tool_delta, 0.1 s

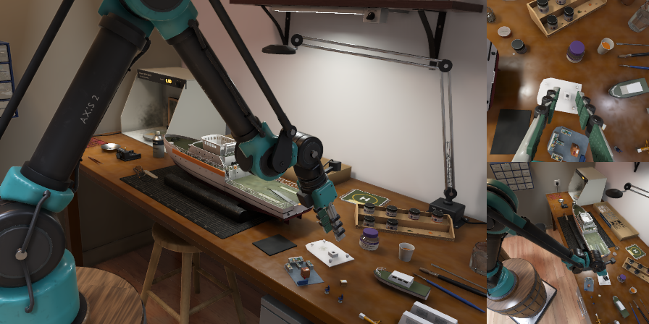R 248 496 961, 42 88 23, 48 0 -88, 34. Camera 1280, 2 32 95, 100 -5 0

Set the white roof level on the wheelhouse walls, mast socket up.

R498501504
